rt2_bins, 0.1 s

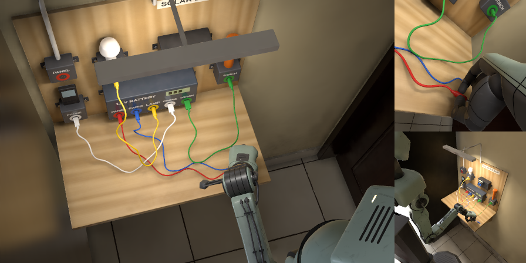R 425 -222 937, -16 -12 -98, 69 -72 -2, 0, tips 22 41 128, 25 66 131, 8 54 75, -14 52 67. Base. Camera 134 317 2405, 29 -32 -90, -64 -76 7

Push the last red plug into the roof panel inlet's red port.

0 129 131 127 132 129 146 255 128 129 128 128 127 128 128 128 128 128 128 128 128 128 128
